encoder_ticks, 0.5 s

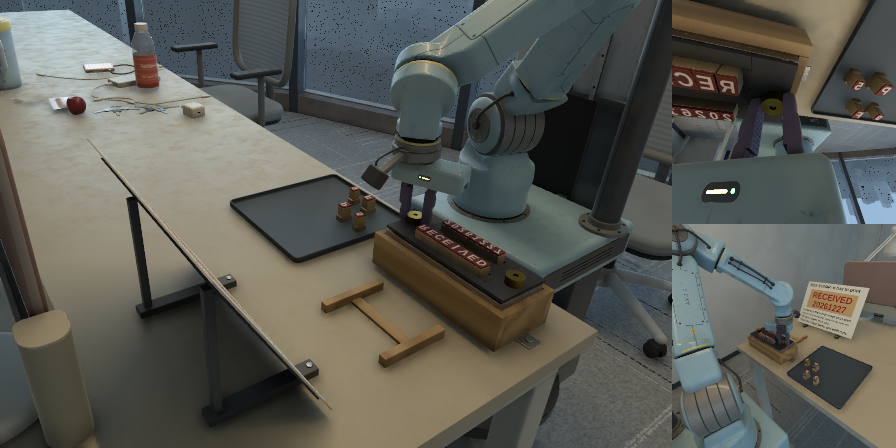R joints -75 35 -76 130 30 60 109, 400 104 833, -1 0 -100, 40 -92 0, 23. Torso joints 370. Camera 931 608 1211, -54 -69 -49, -80 59 5
1197,2448,1179,3527,2384,2730,3288,23,370

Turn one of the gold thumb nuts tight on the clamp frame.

1161,2557,1070,3539,2437,2851,3570,14,370
